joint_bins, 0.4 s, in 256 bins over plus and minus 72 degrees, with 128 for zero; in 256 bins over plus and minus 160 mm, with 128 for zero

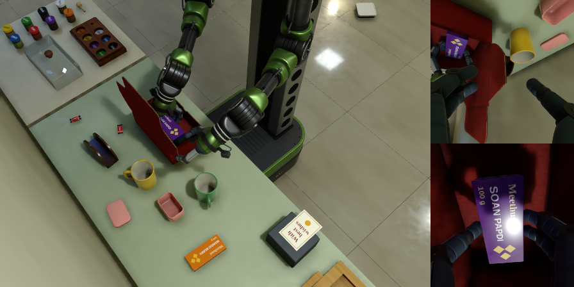R joints -38 7 81 -28 -58 -133, 485 40 54, 0 0 -100, -100 0 0, 50, tips 0 -34 145, 12 33 147, -12 33 147. L joints 21 -7 111 35 -52 -168, 539 240 208, 38 -59 -71, 88 46 10, 65, tips 0 41 145, 12 -40 147, -12 -40 147. Torso joints 734. Base. Camera 843 796 1283, -31 -41 -86, -77 64 -3

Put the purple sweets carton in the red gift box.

128 128 128 128 128 128 123 128 117 129 128 139 129 128 139 129 128 128 128 128 128 128 132 128 128 128 128 128 128 128 128 128 128 128 128 128
